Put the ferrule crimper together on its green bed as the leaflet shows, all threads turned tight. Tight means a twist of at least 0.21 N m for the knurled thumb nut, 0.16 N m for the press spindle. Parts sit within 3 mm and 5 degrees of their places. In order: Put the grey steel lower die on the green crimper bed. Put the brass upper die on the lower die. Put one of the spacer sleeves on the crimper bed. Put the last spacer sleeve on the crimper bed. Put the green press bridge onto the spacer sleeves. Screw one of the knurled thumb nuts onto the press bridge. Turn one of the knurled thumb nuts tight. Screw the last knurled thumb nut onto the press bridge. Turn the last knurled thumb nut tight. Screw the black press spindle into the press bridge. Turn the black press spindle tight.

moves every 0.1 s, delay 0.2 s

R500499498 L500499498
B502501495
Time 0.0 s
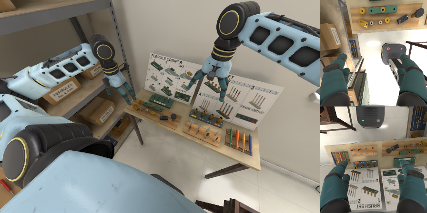C552 R546573331500600500414500551112t519434631i519566631m481566631r481434631e582529264 L452594344500600500586500450112t519566631i519434631m481434631r481566631e392556299

B508502481
R501500499 B515504462
B522505446
B526506436
B527506433
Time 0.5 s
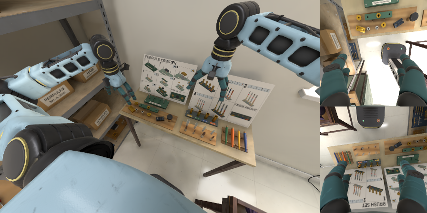C551 R546573332500600500414500550112t519434631i519566631m481566631r481434631e582529266 L452594344501600500586500450112t519566631i519434631m481434631r481566631e392556297

B525506437
B521505447
B515504463
B507502482
hold
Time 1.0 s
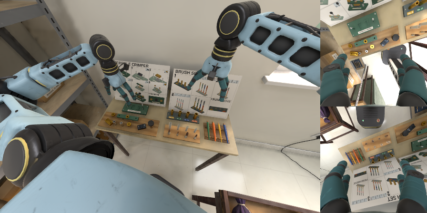C552 R546574331500600500414500551112t519434631i519566631m481566631r481434631e582529263 L452594343500600500586500450112t519566631i519434631m481434631r481566631e392556298

hold
L500499498
hold
hold
L502504499500502500500t500489500i500511500m500511500r500489500
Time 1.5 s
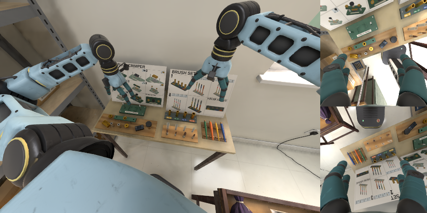C551 R546573331500600500414500550112t519434631i519566631m481566631r481434631e583529265 L452594344500600500586500450112t519566631i519434631m481434631r481566631e392556299

L502507496500504500500t500488500i500512500m500512500r500488500
L502511495500505500500t500489500i500512500m500512500r500488500
L504513495500506500500t500489499i500511499m500511499r500489499
L506519495500508500500t500489500i500511500m500511500r500489500e501506500
L508525494500511500500t500489500i500511500m500511500r500489500e500507500
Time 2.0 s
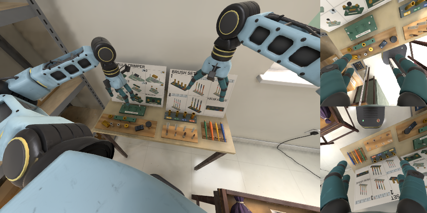C552 R546573331500600500414500551112t519434631i519566631m481566631r481434631e582529265 L453597343500600500585500447092t519554631i519446631m481446631r481554631e392556299

L509531492501514500500t500488500i500512500m500512500r500488500e502510500
R500499498 L510535491500516500500t500488500i500512500m500512500r500488500
L511537490501517500500t500488500i500511500m500511500r500489500
L511538491500517499500t500490500i500512500m500512500r500488500e501503502
L511539491500517499500t500495500i500505500m500505500r500495500e502500504
